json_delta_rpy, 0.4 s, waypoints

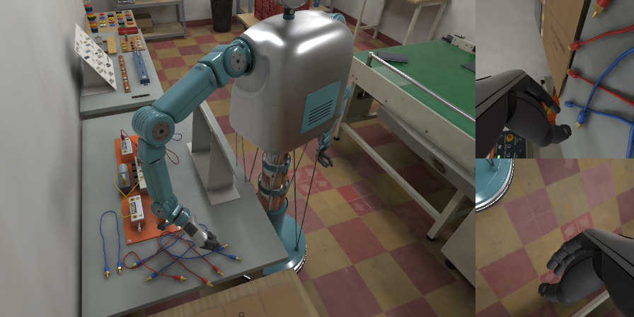R -21 -415 603, -68 -22 -70, 73 -11 -67, 25, tips 15 27 124, 21 67 125, 4 67 126. L -174 456 854, -19 -66 -73, 98 -17 -10, 13, tips 15 -27 124, 15 -65 125, 6 -44 74. Base. Camera -698 800 1795, 57 -48 -67, -63 -78 2

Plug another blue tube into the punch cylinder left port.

{"right": {"position": {"x": -0.1, "y": 0.1, "z": 0.2}, "thumb": {"thumb_x": 0.1, "thumb_y": -0.2, "thumb_z": 0.0}, "index": {"index_x": 0.0, "index_y": 0.2, "index_z": 0.0}, "middle": {"middle_x": 0.0, "middle_y": 0.3, "middle_z": -0.7}}, "left": {"position": {"x": -3.4, "y": -6.3, "z": -3.4}, "rotation": {"roll": -1.7, "pitch": 0.2, "yaw": 1.4}, "grip": 0.14, "thumb": {"thumb_x": -0.1, "thumb_y": -0.4, "thumb_z": -0.1}, "index": {"index_x": -0.9, "index_y": -2.0, "index_z": 0.5}, "middle": {"middle_x": 0.0, "middle_y": 0.0, "middle_z": 1.0}}}
